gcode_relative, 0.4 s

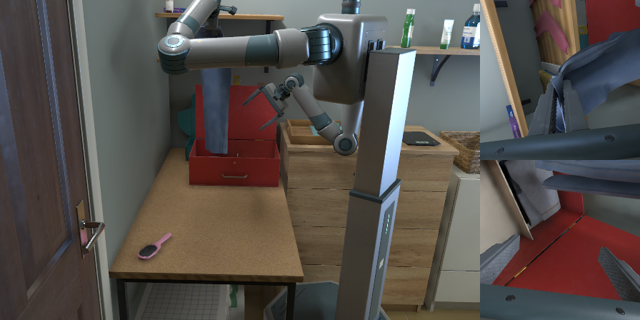R 508 -101 1081, 74 6 -67, 67 6 74, 128. L 619 53 1459, 49 -73 -47, -27 39 -88, 12. Base. Camera -532 1492 1548, 54 -77 -34, -81 -58 2

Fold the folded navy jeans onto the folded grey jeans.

T2 G91 G1 X8.7 Y-12.4 Z-29.1 A0.7 B0.4 C0.0 S2.8
